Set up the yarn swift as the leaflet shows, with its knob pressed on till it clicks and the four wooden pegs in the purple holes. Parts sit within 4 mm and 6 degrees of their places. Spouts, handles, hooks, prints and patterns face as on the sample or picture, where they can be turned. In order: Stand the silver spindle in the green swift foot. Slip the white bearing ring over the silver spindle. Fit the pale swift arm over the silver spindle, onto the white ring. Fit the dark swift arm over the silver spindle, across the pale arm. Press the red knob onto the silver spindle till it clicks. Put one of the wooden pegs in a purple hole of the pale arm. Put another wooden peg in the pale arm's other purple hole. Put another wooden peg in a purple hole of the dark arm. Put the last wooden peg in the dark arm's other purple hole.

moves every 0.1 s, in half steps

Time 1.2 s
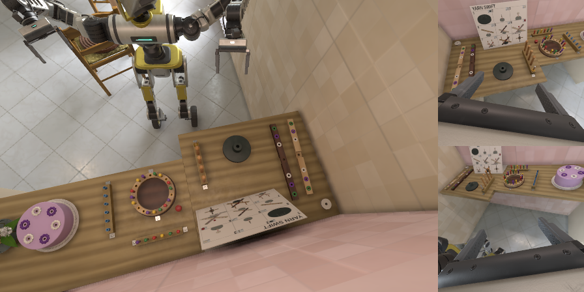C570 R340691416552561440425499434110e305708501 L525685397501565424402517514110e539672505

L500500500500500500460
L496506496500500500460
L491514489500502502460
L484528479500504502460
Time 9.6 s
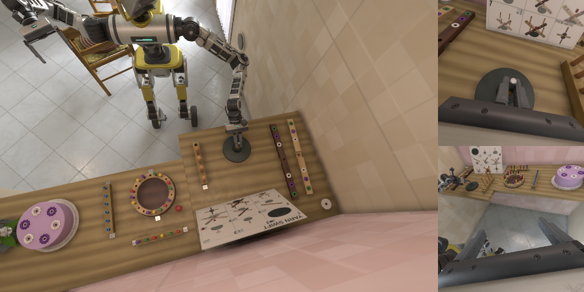C570 R340691416552561440425499434110e305708501 L542758340518562423403499477010e543733453

R500500500500500500460 L500502500500500500540
R500500500500500500461 L500500500500500500540
L500500500500500500526
hold
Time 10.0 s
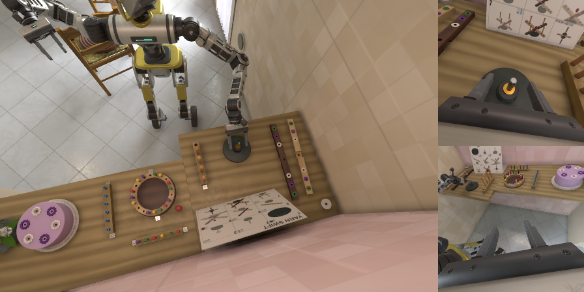C570 R340691416552561440425499434053e305708501 L542758340518562423403499477075e543733453

hold
R504502496 L498496506
R509506487 L497488514
R520514474502498502500 L494478527
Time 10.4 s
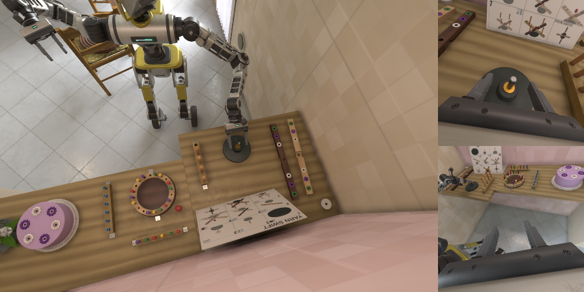C570 R341692415552561440425499434053e304708500 L542757341518561423403499477075e543732454

R531522460 L489466543
R542530445502498504500 L471456548
R549536436504498504500 L441456546
R555538428504498504500 L417460538
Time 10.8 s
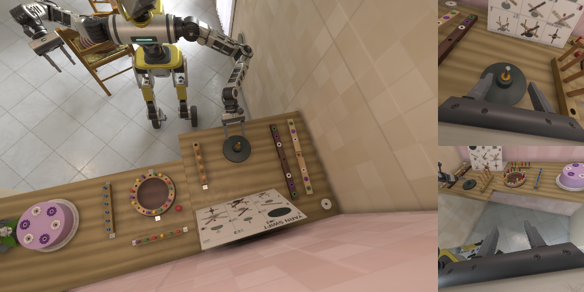C570 R350698404551564442426499433053e299702492 L534748351518561423403499477075e547726461

R557540424504498504500 L406462531
R559540425504498506500 L402464527
R557538426502498506500 L402466527e479524455
R557538424502498504500 L402466527
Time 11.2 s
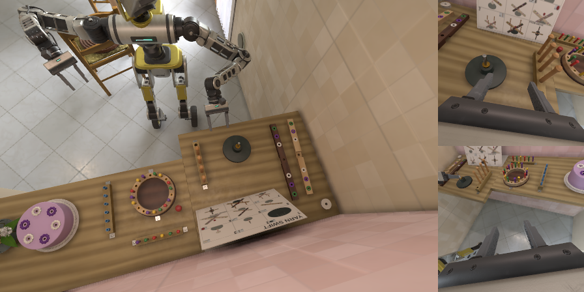C570 R363707387550568446427498431053e294696470 L513740358518561423403499477075e544730455

R557540424504498504500 L402466527
R557540424504498504500 L408468525
R557538424502498504500 L419470522e463506431
R553536430502498504500 L437478517e476486442
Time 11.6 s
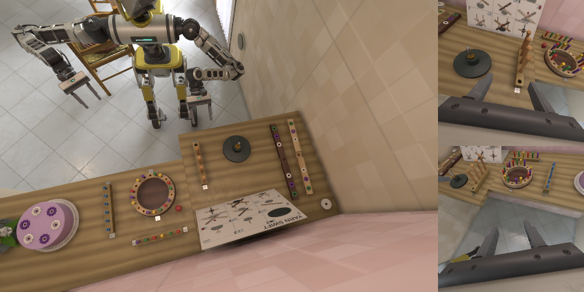C570 R376716371549571449429498430053e296698443 L493733364518561423403499477075e536735440

R546532440502498504500e528510418 L459486511e487484461
R535524453 L479492508e493492480
R522514468500500502500 L492498503e498496494
R511510483
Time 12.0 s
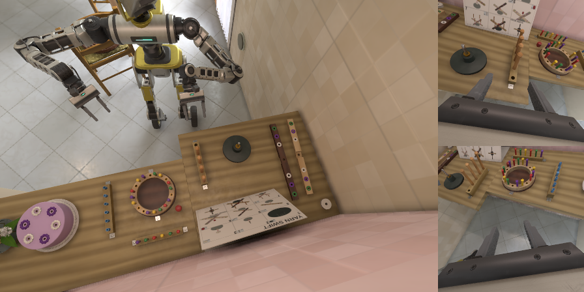C570 R384721360548573451430498429053e301700429 L487731365518562423403499477075e534732434

R504504494
R502500498
hold
hold
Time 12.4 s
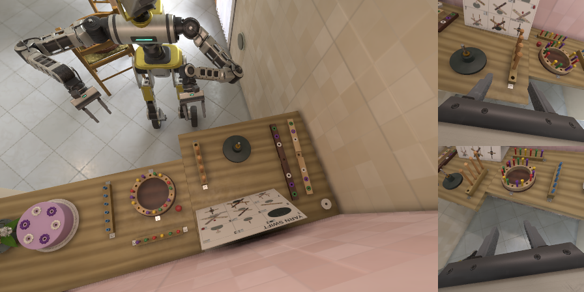C570 R385722359548573451430498429053e302700428 L487731365518562423403499477075e534732434

B500500502
B501500509
B502500520
L502500500 B502500531
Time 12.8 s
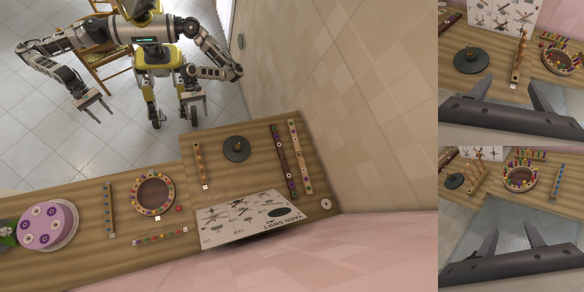C570 R388722358549573452432498427053e303700424 L490731367520562424403499474075e535732437

R502500500 B503500540
B504500549
L502500500 B505500557
R502500500 B505500563
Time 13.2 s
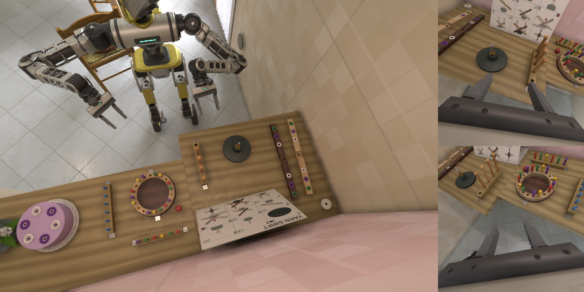C570 R407722353556573460444498417053e313700405 L506731376531562428408499460075e541732453

B505501569
L500500502 B506501573
B506500576
B506500578
